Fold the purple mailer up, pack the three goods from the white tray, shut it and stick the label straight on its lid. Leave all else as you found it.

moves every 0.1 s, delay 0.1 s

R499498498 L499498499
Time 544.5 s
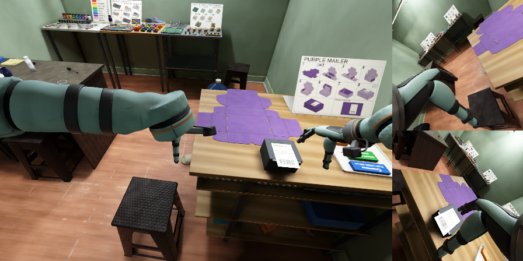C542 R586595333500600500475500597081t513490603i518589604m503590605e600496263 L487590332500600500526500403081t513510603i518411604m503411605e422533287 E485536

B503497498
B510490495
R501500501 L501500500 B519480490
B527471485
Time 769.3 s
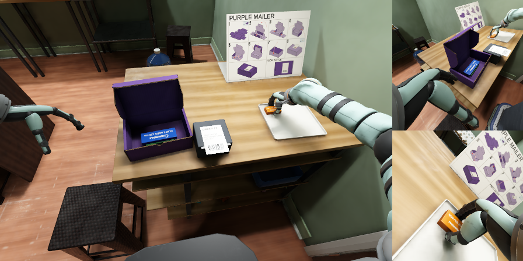C552 R587638388500600500490500600033t513516604i517561606m504562605e606574295 L420591314546582465476474407081t513510603i518411604m503410606e369536240 E490546

Ri500498500m500500499
Rt500506499i500497499m500500499
Rt501512498i500495498m500499499
Ri500494498
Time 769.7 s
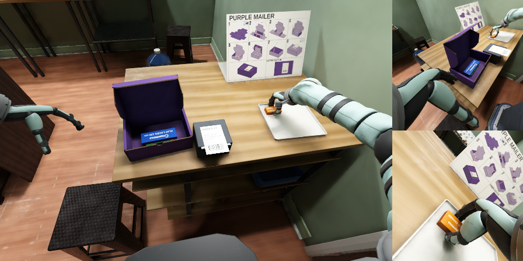C552 R587638388500600500490500600031t512516604i518559606m504561605e606574295 L420591314546582465476474407081t513510603i518411604m503410606e369536240 E490546

Rt501512498i500493498m500496499
Rt501511498
hold
R499493498
R500487498
R500477499
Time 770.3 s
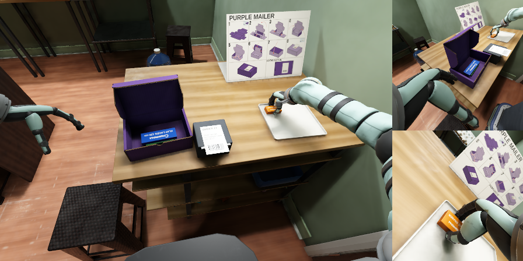C552 R587636387500600500490500600030t513518604i518559605m504560605e607574295 L420591314545582465476474407081t513510603i518411604m503410606e369536240 E490546

R500471499
R500479499
hold
hold
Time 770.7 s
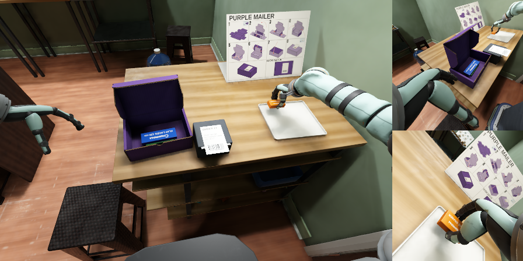C552 R587628388500600500490500600030t513518604i518559605m504560605e609569295 L420591314546582465476474407081t513510603i518411604m503410606e369536240 E490546

hold
hold
R476491491500498500500
R453484483500497500500
R447481481500497500500
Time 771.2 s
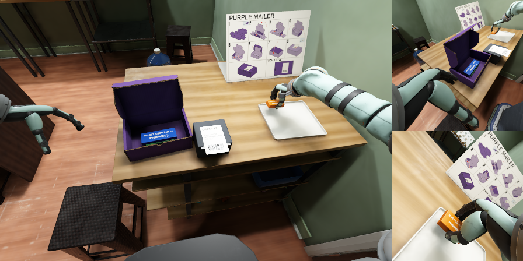C552 R582627386500600500489500599030t513518604i518559605m504560605e609569294 L420591314545582465476474407081t513510603i518411604m503410606e368536240 E490546

R446481481500497500500
R445482482500497501500
R447484481500497501500
R449487476500496500500
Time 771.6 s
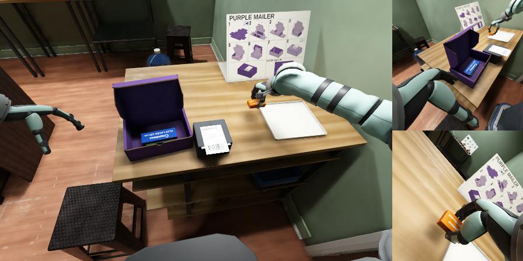C552 R559619378500600500485500599030t513518604i518559605m504560605e608567297 L420591314546582465476474407081t513510603i518411604m503410606e369536240 E490546

R451491470500496500500
R453494466500497501500
R455497463499497501500
R455498462499496500500
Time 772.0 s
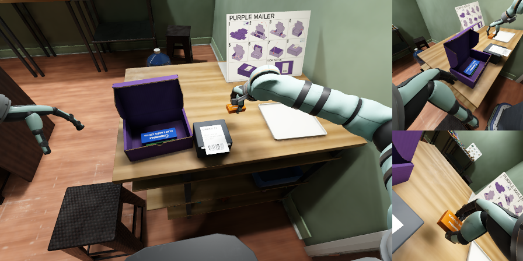C552 R537616366500600501480499598030t513518604i518559605m504560605e603569300 L420591314546582465476474407081t513510603i518411604m503410606e369536240 E490546

R455498463500496500500
R455498464500497500500e474507513
R453498466499498500500e468507515
R450497472e460508516
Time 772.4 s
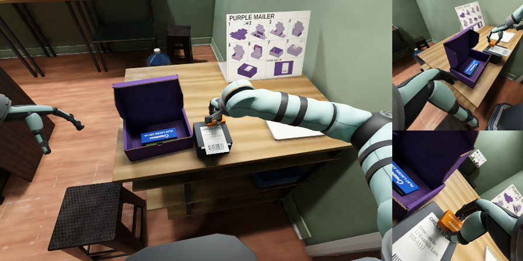C552 R516616350500600501475500597030t513518604i518559605m504560605e594573305 L420591314546582465476474407081t513510603i518411604m503410606e369536240 E490546

R447497477e453508516
R445497484500499501500
R445497491
R447498505
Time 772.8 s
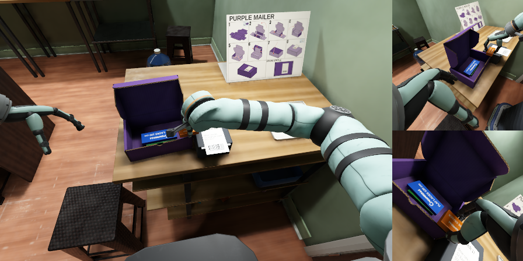C552 R492615340500600500473500596030t513518604i518559605m504560605e574576312 L420592314546582465476474407081t513510603i518411604m503410606e369536240 E490546

R450503518
R463516522
R477528520
R490530513
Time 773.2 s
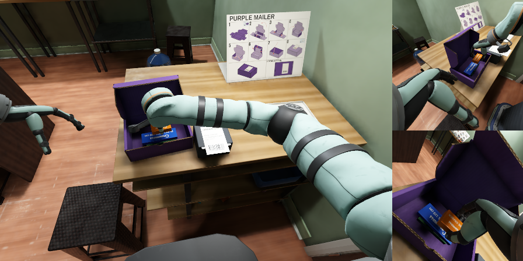C552 R471619346501600499473501596030t513518604i518559605m504560605e552577313 L420592314546582465476474407081t513510603i518411604m503410606e369536240 E490546

R499526505
R503517501
R503507500
R502502499500500500500
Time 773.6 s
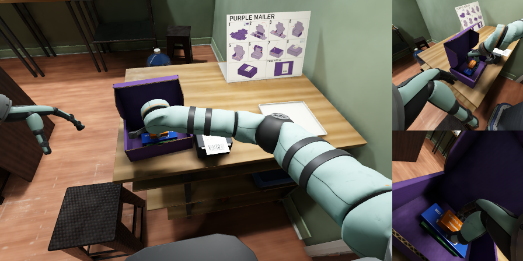C552 R468630349500600500473500596030t513518604i518559605m504560605e548581310 L420592314546582465476474407081t513510603i518411604m503410606e369536240 E490546

R501501499t501508499i500495499m500498500
Rt500503500i500498500m500499500
Rt500499500i500501500m500501500
Rt500499500i500501500m500501500
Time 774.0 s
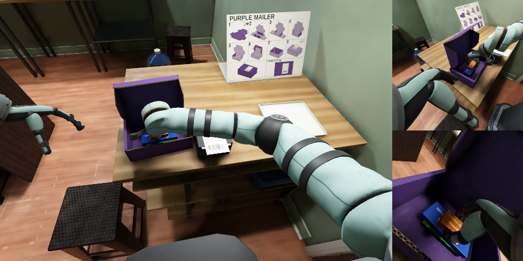C552 R468631349500600500473500596030t513517605i518559605m504560605e548582310 L420592314546582465476474407081t513510603i518411604m503410606e369536240 E490546

Rt500498500i500502500m500502500
Rt500498500i500502500m500503500
Rt500497500i500503500m500503500
hold
Ri500503500
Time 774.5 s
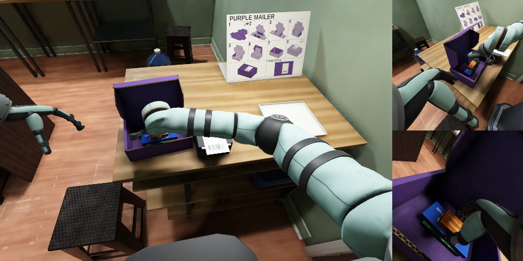C552 R468631349500600500473500596037t512514605i518563605m504564605e548582310 L420592314546582465476474407081t513510603i518411604m503410606e369536240 E490546

Rm500501500
hold
Rm500501500
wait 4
R503498499
hold
hold
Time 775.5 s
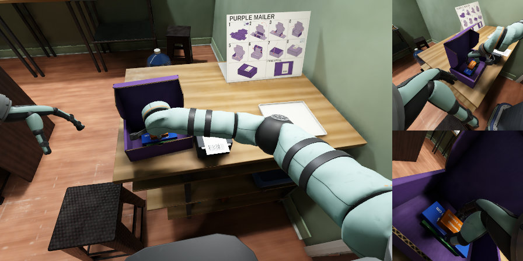C552 R468631349500600500473500596040t512513605i518565605m504566605e548582310 L420592314546582465476474407081t513510603i518411604m503410606e369536240 E490546

hold
Le499507501
Re499497501 Le497517500
Re499497501 Le497525500
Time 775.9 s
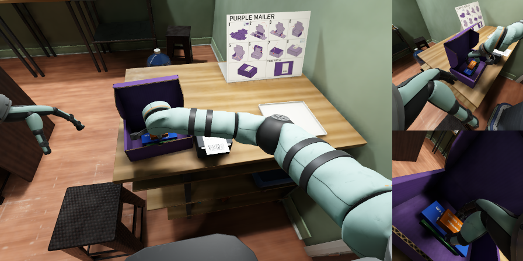C552 R468631349500600500473500596040t512513605i518565605m504566605e548582310 L420591314546582465476474407081t513510603i518411604m503410606e369537240 E490546

Le498529501
R501499499 Le498533500
L502498499e500536501
Le503541504
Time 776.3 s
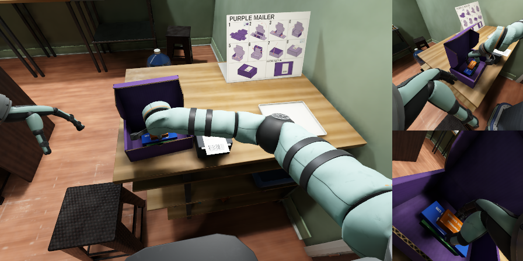C552 R468631349500600500473500596040t512513605i518565605m504566605e548581311 L420591314545582465476474407081t513510603i518411604m503410606e368549239 E490546

Le506544505
Le510548508
Le515548511
Le520547513
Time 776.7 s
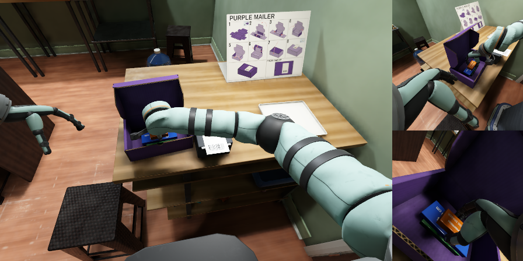C552 R468631349500600500473500596040t512513605i518565605m504566605e548581311 L420591314546582465476474407081t513510603i518411604m503410606e370568240 E490546

Le524545516
Le527541518
Le530536520
Le532530521
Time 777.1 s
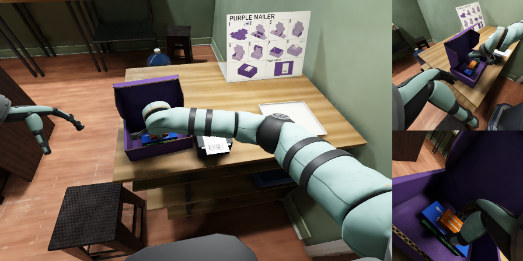C552 R468631349500600500473500596040t512513605i518565605m504566605e548581311 L420592314546582466476474406081t513510603i518411604m503410606e380588246 E490546

Le530524520
Le519513514
hold
hold
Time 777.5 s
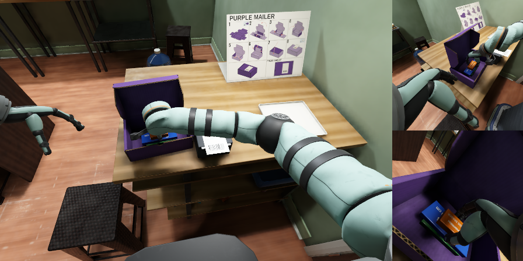C552 R468631349500600500473500596040t512513605i518565605m504566605e548581310 L420592314546582466476474406081t513510603i518411604m503410606e391598252 E490546

L501498499
hold
R502490498t500495500i500505500m500505500 Lt500496501i500510501m500505499
R502472496t500490500i500511500m500511500 Lt500490501m500511499
